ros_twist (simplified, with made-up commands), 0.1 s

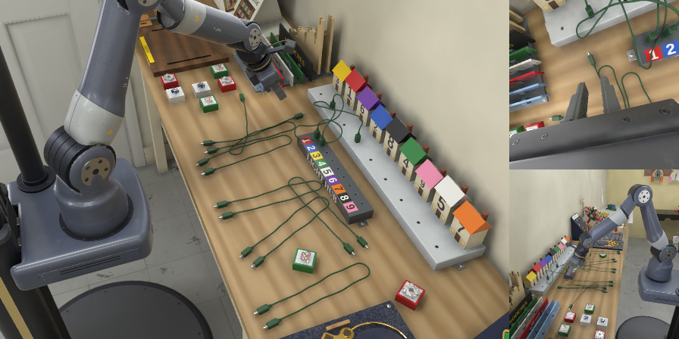R 573 197 969, 46 8 -88, 1 -100 -9, 22. Base. Camera 117 -913 1848, 24 68 -70, 94 -33 0

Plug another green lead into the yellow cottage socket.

twist: {linear: {x: 0.013, y: 0.006, z: -0.052}, angular: {x: -0.24, y: 0.01, z: 0.48}}
gripper: {position: 0.022}
cmd_vel: {linear: {x: 0.000, y: 0.000}, angular: {z: 0.00}}
